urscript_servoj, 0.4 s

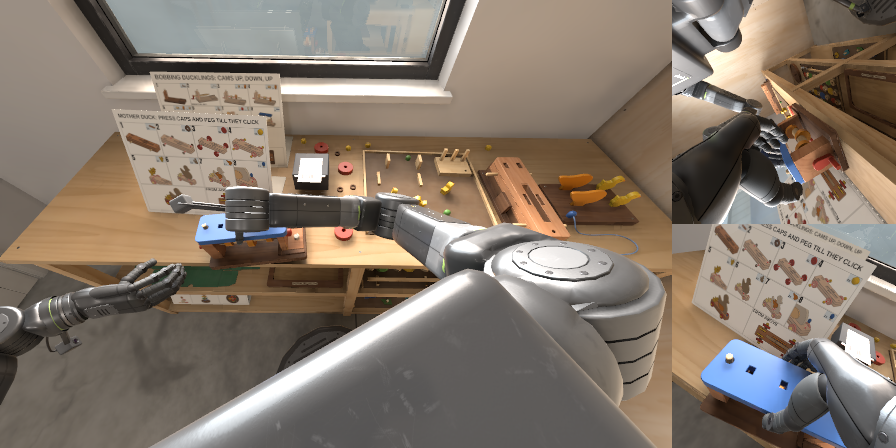R joints 50 14 -65 111 15 -98 95, 451 35 126, 10 32 -94, 95 -33 -1, 79, tips 15 0 124, 21 95 125, 4 94 125, -13 94 122, -27 98 106. L joints 9 55 -17 99 126 -66 -167, 416 222 114, 70 -65 -31, 70 71 10, 59, tips 15 -10 124, 22 -84 125, 4 -84 125, -12 -85 122, -27 -86 109. Torso joints 324. Base. Head -27 55. Camera 64 -31 603, 49 -26 -83, -46 -89 1
servoj([0.8680, 0.2416, -1.1275, 1.9346, 0.2616, -1.7145, 1.6546]) # right
rq_move(45) # right
set_thumb([0.015, 0.000, 0.124]) # right
set_index([0.021, 0.095, 0.125]) # right
set_middle([0.004, 0.094, 0.125]) # right
set_ring([-0.013, 0.094, 0.122]) # right
set_little([-0.027, 0.098, 0.106]) # right
servoj([0.1559, 0.9636, -0.2978, 1.7237, 2.1973, -1.1471, -2.9115]) # left
rq_move(98) # left
set_thumb([0.015, -0.010, 0.124]) # left
set_index([0.022, -0.084, 0.125]) # left
set_middle([0.004, -0.084, 0.125]) # left
set_ring([-0.012, -0.085, 0.122]) # left
set_little([-0.027, -0.086, 0.109]) # left
set_torso([0.324])
set_base([0.000, 0.000, 0.0000])
set_head([-0.4751, 0.9678])

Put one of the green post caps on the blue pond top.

servoj([0.8948, 0.2328, -1.1063, 1.9480, 0.2888, -1.7518, 1.6458]) # right
rq_move(9) # right
set_thumb([0.015, -0.008, 0.124]) # right
set_index([0.021, 0.101, 0.125]) # right
set_middle([0.004, 0.101, 0.125]) # right
set_ring([-0.013, 0.101, 0.122]) # right
set_little([-0.028, 0.104, 0.102]) # right
rq_move(97) # left
set_thumb([0.015, -0.010, 0.125]) # left
set_index([0.021, -0.084, 0.125]) # left
set_base([0.000, 0.000, 0.0004])
set_head([-0.4762, 0.9672])
